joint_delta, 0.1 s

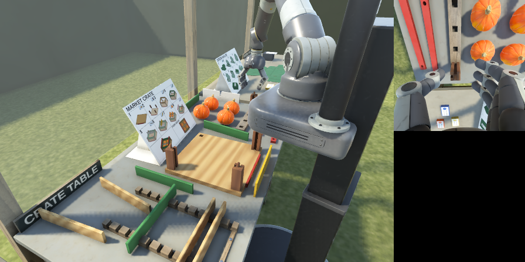R joints 46 50 -5 84 -5 53 -81, 481 -476 201, 4 2 -100, 98 20 4, 66, tips 0 -46 175, 30 43 178, 0 43 178, -30 43 178. Torso joints 917. Base. Camera -151 740 677, 57 -65 -51, -76 -65 -2

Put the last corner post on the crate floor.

R533554509416486535451501t500500500i500500500m500500500r500500500 B500500500
